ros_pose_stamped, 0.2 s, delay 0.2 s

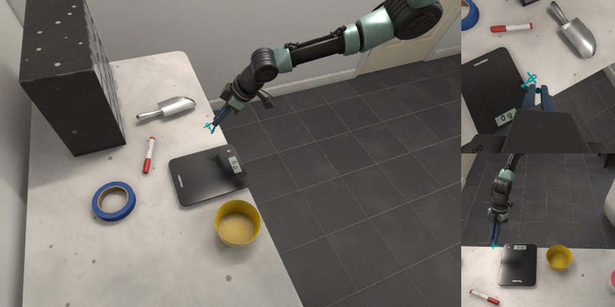R 322 30 122, 44 10 -89, 22 -98 -1, 9. Camera 94 522 721, 19 -54 -82, -91 -41 6
pose: {position: {x: 0.3218, y: 0.0296, z: 0.1222}, orientation: {x: -0.967, y: -0.105, z: -0.229, w: 0.028}}
gripper: {position: 0.0090}

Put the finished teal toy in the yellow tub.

pose: {position: {x: 0.2854, y: 0.0812, z: 0.1383}, orientation: {x: -0.941, y: -0.249, z: -0.221, w: 0.060}}
gripper: {position: 0.0058}
